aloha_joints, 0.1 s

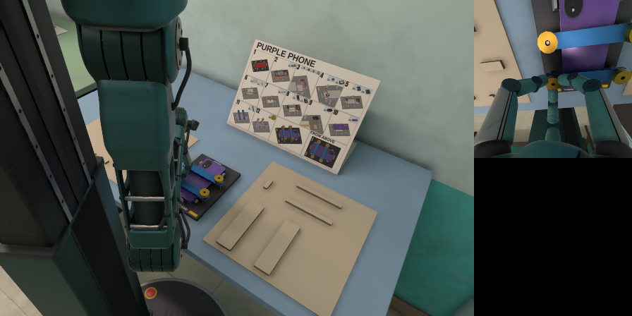R joints -94 -17 132 12 -77 163, 40 250 53, 0 0 -100, 38 -93 0, 17, tips 0 -18 151, 16 9 152, -13 8 151. Torso joints 731. Base. Camera 212 -382 719, 0 73 -68, 100 5 6
[-1.641, -0.298, 2.306, 0.210, -1.337, 2.847, 0.12, 0.000, -0.018, 0.151, 0.016, 0.009, 0.152, -0.013, 0.008, 0.151, 0.731, 0.000, 0.000, 0.000]

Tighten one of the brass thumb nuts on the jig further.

[-1.625, -0.298, 2.304, 0.244, -1.344, 2.799, 0.13, 0.000, 0.009, 0.135, -0.017, -0.010, 0.127, 0.017, -0.011, 0.126, 0.731, 0.000, 0.000, 0.000]
